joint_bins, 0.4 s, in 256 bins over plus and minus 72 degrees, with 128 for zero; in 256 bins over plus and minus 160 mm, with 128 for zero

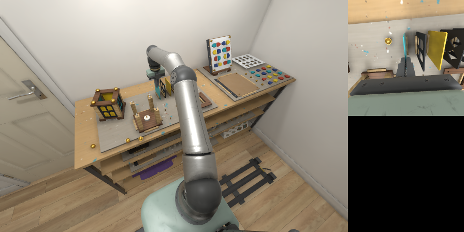R joints 21 58 30 48 -26 78 1, 725 -109 127, 0 0 -100, 1 -100 0, 2. Torso joints 527. Base. Camera 2 116 675, 58 -29 -76, -44 -90 0

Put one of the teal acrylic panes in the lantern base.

127 126 128 122 129 135 126 1 128 128 128 128
